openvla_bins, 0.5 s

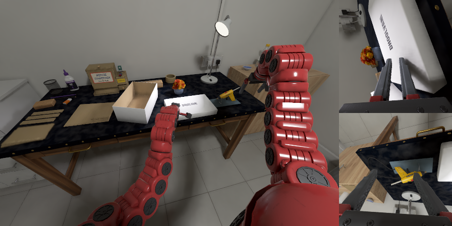R 445 -121 676, 21 36 91, -98 2 22, 80. L 56 -33 771, 24 -16 96, -13 97 20, 16. Camera 538, 0 -76 -65

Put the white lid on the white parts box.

128 128 128 128 128 128 255 134 148 113 127 128 128 49
